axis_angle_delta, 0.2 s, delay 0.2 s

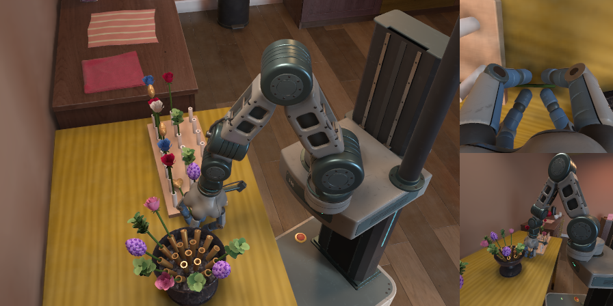R 427 -90 824, 15 -16 -98, 81 59 3, 26, tips 0 -23 158, 23 0 158, 0 22 157, -23 0 158. Base. Camera 771 571 1847, -39 -58 -71, -83 56 0

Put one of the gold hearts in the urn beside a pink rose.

position: 0.0 0.0 0.0; gripper: 0.9; thumb: 0.0 0.9 0.0; index: -0.9 0.0 0.0; middle: 0.0 -0.8 0.0; ring: 0.9 0.0 0.0
